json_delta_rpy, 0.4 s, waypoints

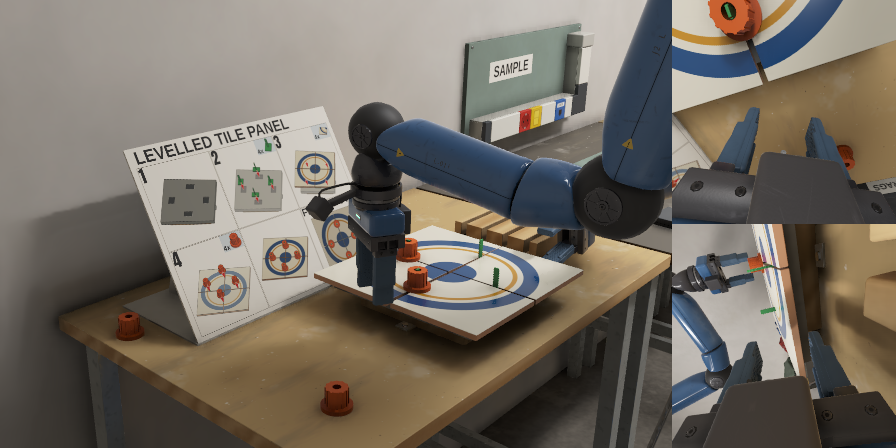R 403 -103 70, -1 98 -18, 0 -18 -98, 52. L 473 261 97, 0 -1 -100, -87 49 0, 52. Base. Camera -206 1079 579, 64 -69 -34, -74 -68 0

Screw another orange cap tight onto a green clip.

{"right": {"position": {"x": -0.1, "y": -0.1, "z": 0.0}, "rotation": {"roll": 0.0, "pitch": -0.1, "yaw": 0.0}}, "left": {"position": {"x": -36.4, "y": 100.3, "z": -18.4}, "rotation": {"roll": 0.7, "pitch": 0.1, "yaw": 46.9}}, "base": {"forward": 0.1, "left": 0.0, "turn_left": 0.0}}
